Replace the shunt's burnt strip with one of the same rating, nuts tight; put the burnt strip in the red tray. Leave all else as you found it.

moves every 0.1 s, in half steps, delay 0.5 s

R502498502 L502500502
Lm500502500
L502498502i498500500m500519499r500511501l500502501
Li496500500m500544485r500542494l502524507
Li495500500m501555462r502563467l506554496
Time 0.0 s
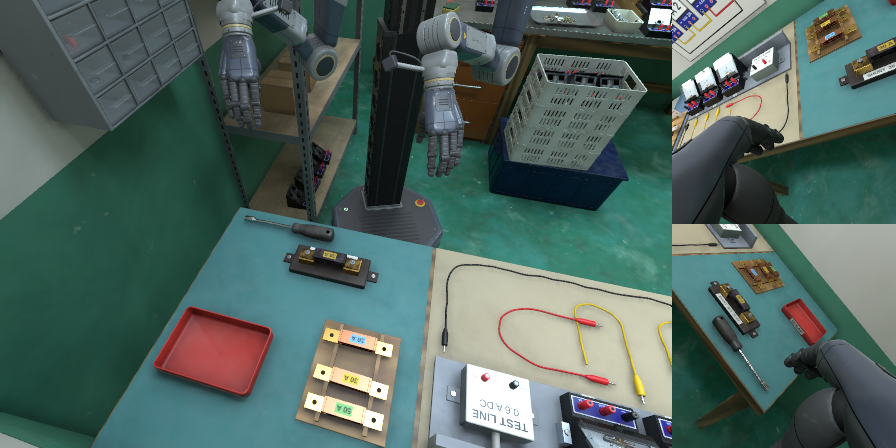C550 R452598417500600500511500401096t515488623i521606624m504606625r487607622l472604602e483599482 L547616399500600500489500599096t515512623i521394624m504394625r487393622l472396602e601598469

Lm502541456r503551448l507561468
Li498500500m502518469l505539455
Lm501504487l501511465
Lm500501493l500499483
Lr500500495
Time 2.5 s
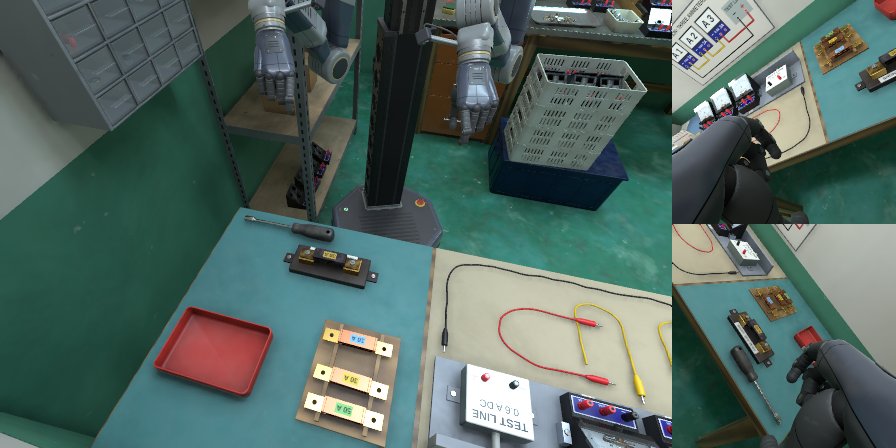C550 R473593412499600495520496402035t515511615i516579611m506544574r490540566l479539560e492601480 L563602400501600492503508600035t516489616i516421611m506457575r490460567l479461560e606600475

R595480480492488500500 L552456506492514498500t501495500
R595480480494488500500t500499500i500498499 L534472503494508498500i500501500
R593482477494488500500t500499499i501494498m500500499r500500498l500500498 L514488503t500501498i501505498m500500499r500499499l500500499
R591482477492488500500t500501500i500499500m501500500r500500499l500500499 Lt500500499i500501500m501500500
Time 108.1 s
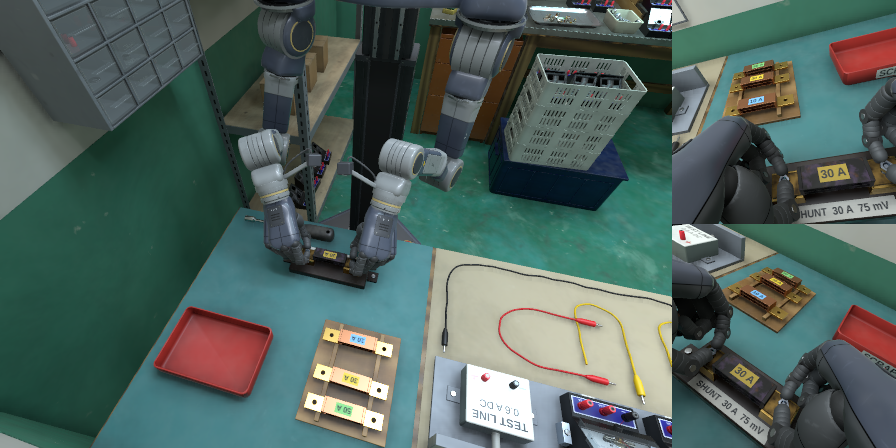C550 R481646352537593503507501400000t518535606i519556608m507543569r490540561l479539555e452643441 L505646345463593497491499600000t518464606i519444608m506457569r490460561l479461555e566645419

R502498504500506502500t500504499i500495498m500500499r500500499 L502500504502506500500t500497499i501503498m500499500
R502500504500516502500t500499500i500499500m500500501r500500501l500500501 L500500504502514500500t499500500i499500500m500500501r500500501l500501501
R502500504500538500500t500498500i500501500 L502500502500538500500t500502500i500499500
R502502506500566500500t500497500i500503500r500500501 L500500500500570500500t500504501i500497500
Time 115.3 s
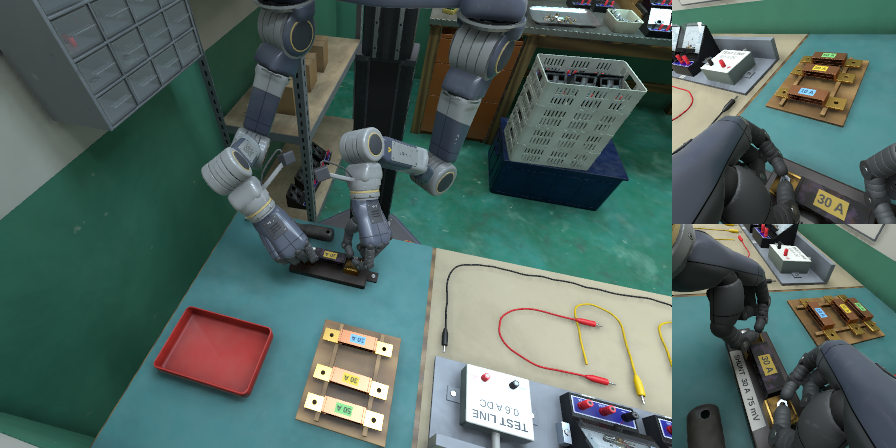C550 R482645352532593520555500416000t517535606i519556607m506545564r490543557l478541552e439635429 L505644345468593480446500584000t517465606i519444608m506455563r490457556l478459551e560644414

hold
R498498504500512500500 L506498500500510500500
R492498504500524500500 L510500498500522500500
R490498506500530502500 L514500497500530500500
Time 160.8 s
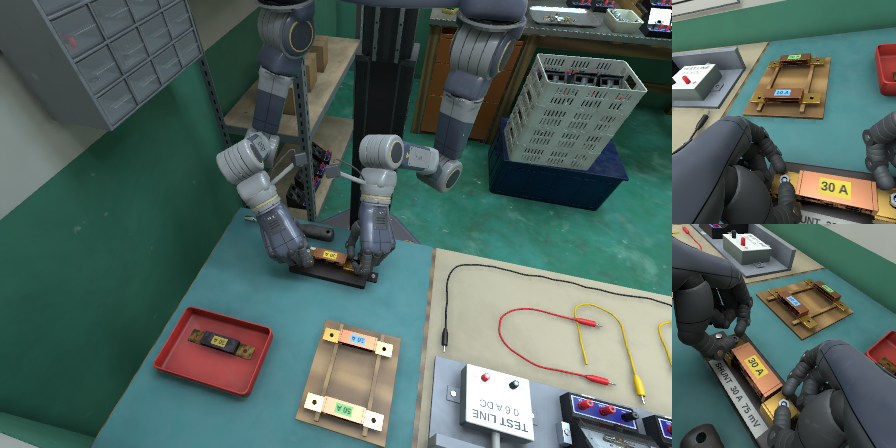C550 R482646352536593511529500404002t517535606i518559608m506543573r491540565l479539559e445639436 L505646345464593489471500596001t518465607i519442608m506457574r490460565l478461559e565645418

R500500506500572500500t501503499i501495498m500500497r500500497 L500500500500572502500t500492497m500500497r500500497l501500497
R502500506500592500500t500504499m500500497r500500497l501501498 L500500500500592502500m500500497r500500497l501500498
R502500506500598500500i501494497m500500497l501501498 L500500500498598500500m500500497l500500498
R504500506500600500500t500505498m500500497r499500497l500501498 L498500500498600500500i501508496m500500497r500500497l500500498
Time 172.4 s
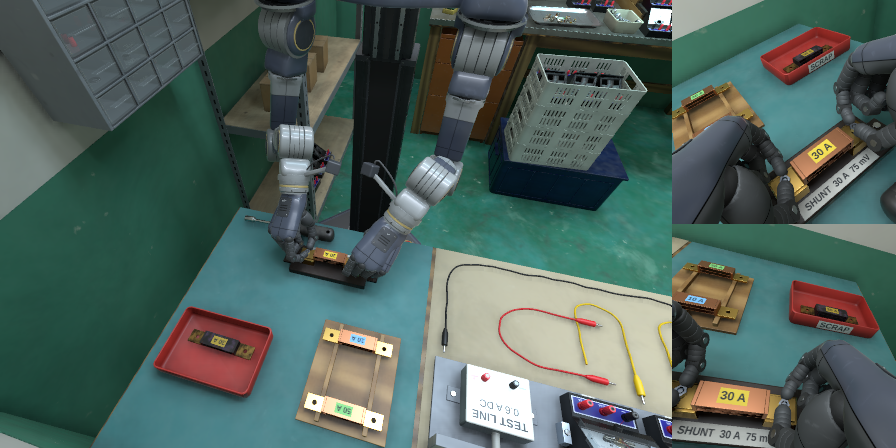C550 R481646352530593479441501419000t518535606i519557608m506543569r491540561l479539555e458644444 L505646345470593522559500581000t518465606i519444608m506457568r491460560l479460555e565644410

Rr500501499l500501499 Lt500494497i501506497
Rt501506498i501493497 Lt500496498i501504498r500499499
R502500502500492500500t500502499i500498499 L502500504500492498500t500499499i500502499r500499500
R502500502500478500500t500499500i500501500m500499501r500499500l500499501 L502500504500478498500t500501500i500499500r500500501
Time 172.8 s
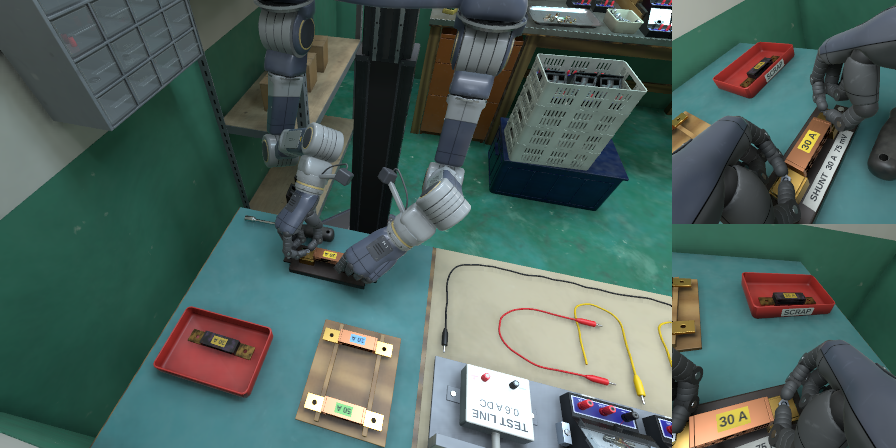C550 R481646351522593470420500440000t517535606i519556608m506543565r490540558l479541553e457643439 L505646345477593530580501560000t518465607i519444608m506456564r491459558l478459552e563641403

R502500500500448500500t500497500i499502499e499504536 L504500506502448500500t500502500i500498500r500501501
R500500500500418500500t500496500i499503500 L504502506502418500500t500504501i499496500
R500500500500404500500t500498500 L504500506500404500500t500502500
R500498498498402500500i500502500 L502498504498402500500
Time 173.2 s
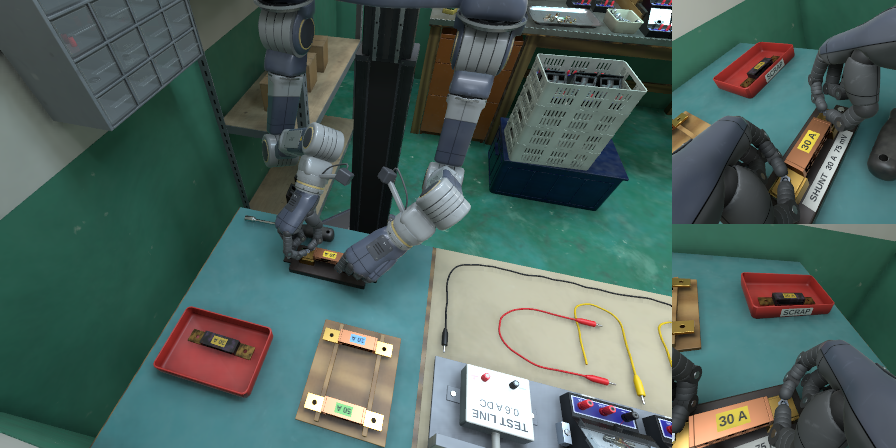C550 R481646352522593470420500440000t517535606i520556608m506544563r490542557l478542551e457643439 L505646345477593529580501560000t518465607i519444608m506456563r490458556l478458551e563641403

R498498494498400500500t500501500 L502500502498402500500
R498498494498406500500i500502500m500500501r500500501 L502500502500406500500i500498500m500501501r500500501l500501501
R498496498498440498500m500500505r500499502l501498503 L500498502500438500500m500501505r500500502l500502504
R500496502500478498500i499501500m500500506r500501505 L500496502498476500500i500499500m500502507r500501506l500501503
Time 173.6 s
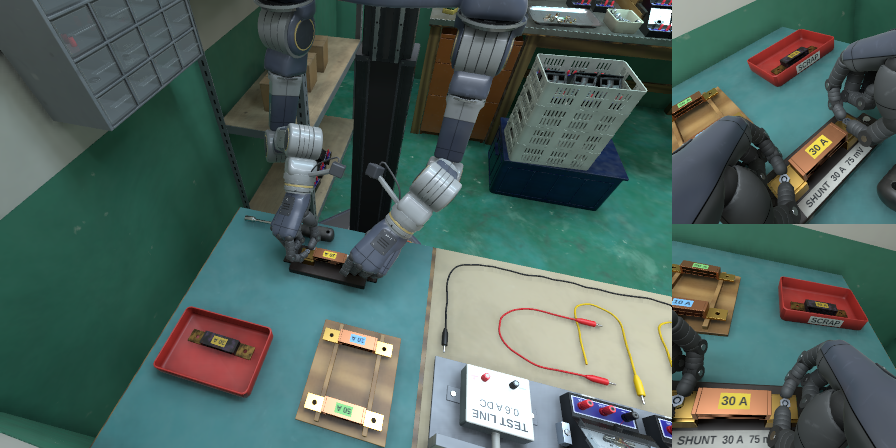C550 R481646352532593482448501414003t517533606i519558608m506543564r490541557l478541552e457644445 L505646346468593520552499586003t517467607i518442608m506456563r490459557l478458551e565644413

R502498502500496500500t500499501m500500506r500500504l501498503e488496496 Lm500501507l501501505
Rr500500504l500500502 Lm500500505l501501504
Rl500500502 Lm500499504r500500502
Rt500503500i500497500m500500503r500500504l500500504 Lt500497500i500504499m500499503r500500503l500501503
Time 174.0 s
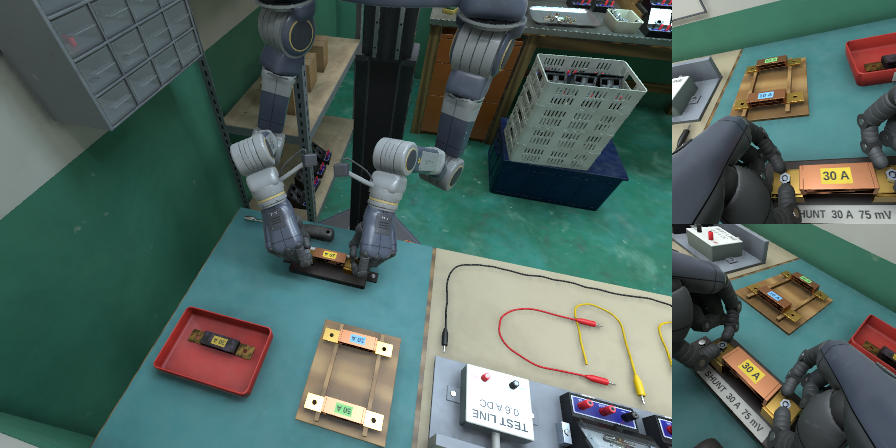C550 R482646352536593507519500402004t517533606i519560608m506543564r490541557l478541552e446640438 L505646345463593493481499598005t517468606i518440608m506456563r490459557l478458551e566645419

R502500502t500505500i500495500 Lt500495500i501506500
R502500502500502500500 L502500500502502500500
Rt500498500i501495500 Li501505500
R502500500500502500500i501495500 L502500500500502500500t500502499i500501499
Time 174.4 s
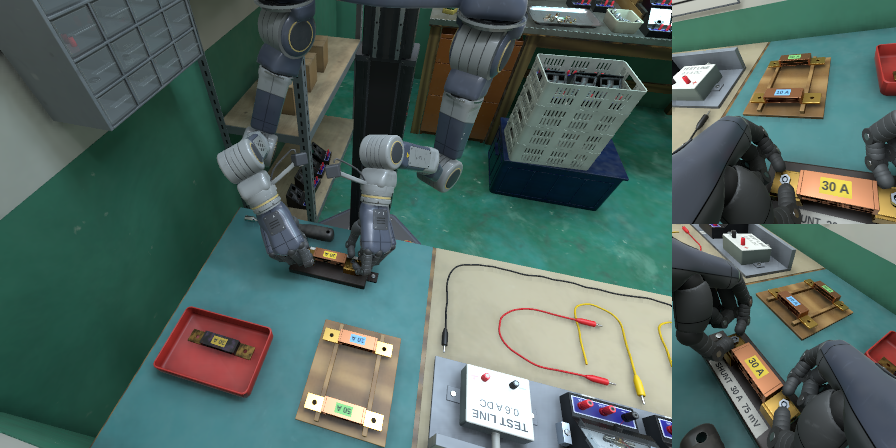C550 R482646352536593511529500404005t517533606i518561608m506543571r490540562l479539556e443639436 L505646345464593489471500596004t517468606i518439608m506458571r490460563l479460557e565645418

Rt500499499i500499499 Lt500499498i500504497m500500499r500500499l501500499
R502500504500506500500t501503498i501497497m500501498r500500499l500501499 L500502500500508500500t501495497i501506496m500500497r500500497l501500497
R500500506500540500500i500498498m500500497r500500497l501500498 L500500500500540498500t501493496i501507496
R500500506500576500500t501504499i501496498m500500497l501500497 L500500500500576500500t501493497m500500497r500500497l501500497
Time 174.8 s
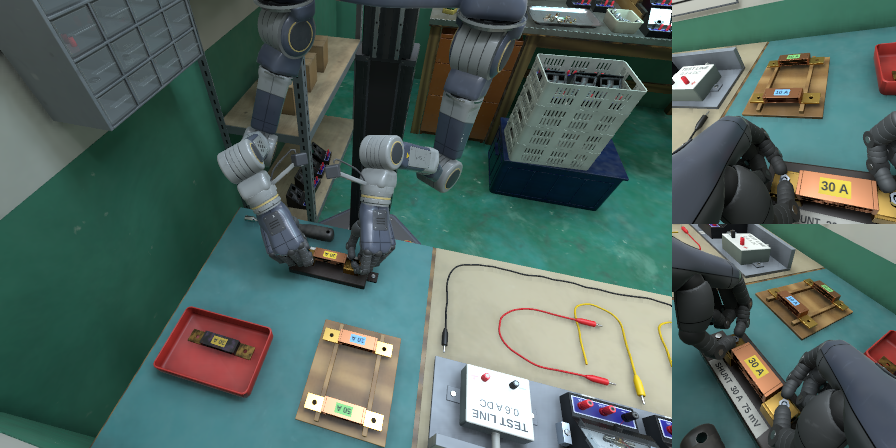C550 R482646352536593511529500404000t517535607i518557608m506543574r490540566l478539559e443639436 L505646345464593490472500596000t517464607i519443608m506457574r490460566l478461560e565645418

R502500506500594502500t500504499i500495498m500500497r500500497l501500497 L500500498500594500500t500492496i501507496m500500497r500500497l501499497
R502500506502598502500i501494497m500500497r500500497 L498500498500598500500m500500497
R502500506500598500500t500505498i501493497m500500497r500500497l500500498 L498500500500598500500m500500497r500500497l500500498
R502500506500596500500i502492496m500500497r500500497l500500498 L498500500498594502500m500500497r500500497l500500498
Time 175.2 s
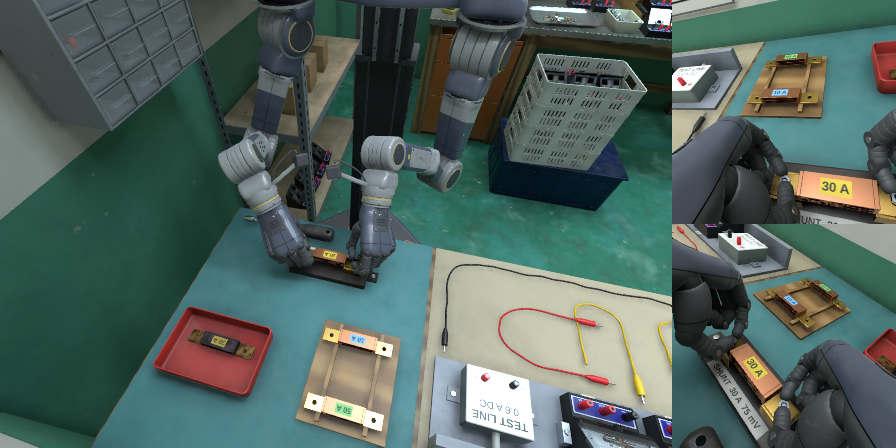C550 R482646352536593510526500403000t517534606i519556608m506543574r490540566l478539559e444639437 L505646345464593491475500597000t517465606i519444608m506457573r490460565l479461559e565645418

R502500506500562500500t501506497m500500497l500501498 L500498500498562502500
R502500504498524500500i502492495m500500497r500501498l500501498 Lm500500497r500499498l500499498
Rt501507497i501492495m500500497r500501498l500501498 L502498502500504500500
Rt500505498i500493496m500501498
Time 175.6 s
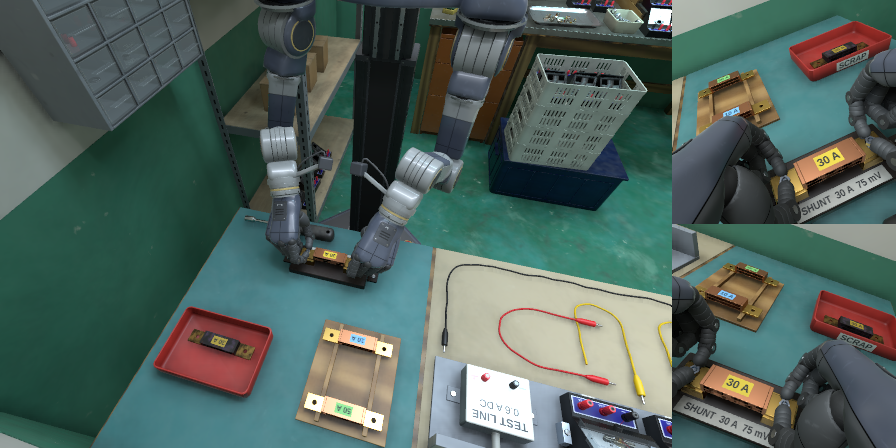C550 R481646352534593487462501407000t517535606i519556608m507544570r490540562l479539556e456644445 L505646345466593515538499592000t518465606i519444608m507456569r490460561l479460555e565644415

Ri500494496m500501498r499501498l500501498 Li502508496m500499498r499499499l500499499
R502500502500496500500t500504498i500494497l500501499 L502498502500496500500t500494497i501506497
R502500502502472500500t500502499i500498499m500499500r500501500 L502498504500474500500t500498499i500502499m500499500r500500499
R502500500502444500500t500499500i500501500m500499501r501499501l500499501e497504528 L504500504500446498500t500501500i499499500m500501501r501501501l500501501
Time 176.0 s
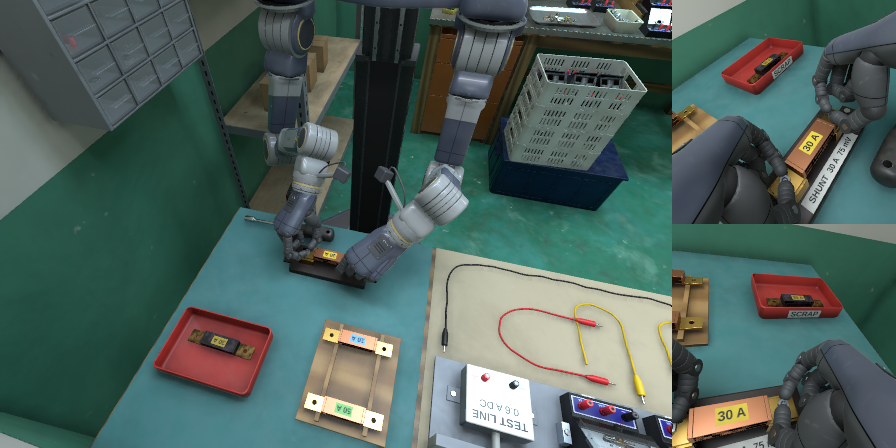C550 R481646352525593472424500435000t518535606i520556608m507544566r490540559l479540553e457644441 L505646345476593528576500566000t518465606i519444608m507456566r490460558l479460553e563642405

R502500500500422500500t500498500i501502500l500499501 L504500506500422498500t501502500i500498500
R502500500498406500500t500496500i501503500 L504500506500406500500t500504500i499497499
R500498498498400500500t500497500 L502500506500400500500t500502500
R500498496498398500500t500499500i500501500e426474455 L500500504500398500500i500498500
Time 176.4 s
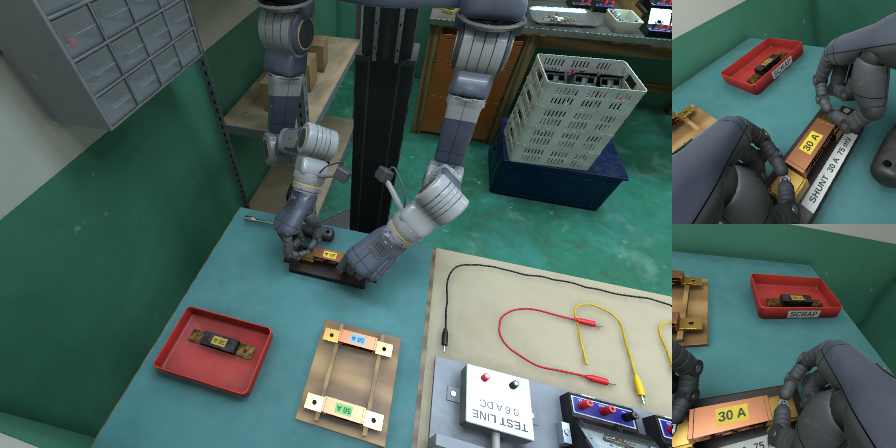C550 R481646352525593472425500434000t518535606i520556608m507545563r490542557l478541551e457644441 L505646345475593528575500566000t518465606i519444608m507456563r490459557l478459551e564642405

R498498496498414498500t500501500i499503500m500500502r500500502l501500502 L500498502498414500500i500498500m500500502r500500501l501500501
R498496498498454498500m500500504r499500503l501499502 L500498502498454500500m500500506r499500503l500500502
Rl501499502 Lm500500506r499501504l500501505
Rm500500503r500500502l500500502 Lm500500506l500501504
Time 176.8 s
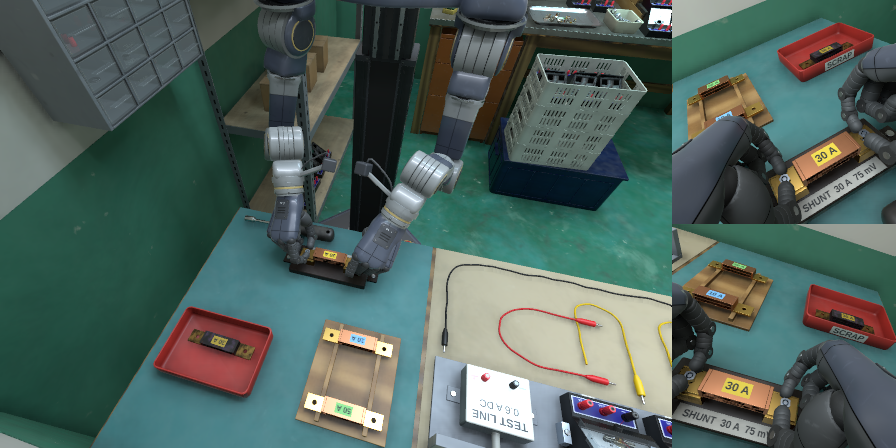C550 R482647352536593490471501404003t518533606i520559608m507544564r491541558l478540552e455644445 L505646345465593512529499596002t518467606i518442608m507456564r491460558l478460552e566645417

Lr500500502l501501503
Rr500500501l500500501 Lr500500502l501500502
Rt500502501i499497500m500500506r499500505l500499504 Lt500498500i500502500m500500502r500499504l500500503
Rt500504501i500495500 Lt499496500i500505500l500500502
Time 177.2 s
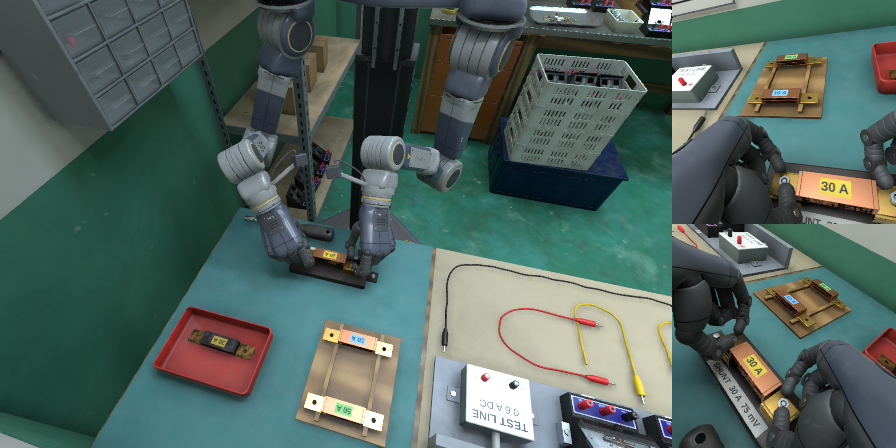C550 R481646352536593511529500404004t518533606i519561608m507543566r491541559l479540554e443639436 L505646345464593489471500596004t518467606i518439608m507457567r491460559l479460553e565645418

R502500500500502500500i500495500
Ri500494500r500500501 L500500500500502500500t500497500i501505500
R502500500500502502500t499498500i500495500 Lt500502500i500505500
R502502500500502502500t500498499i500499499 L502500500500502500500t500501499i500501499
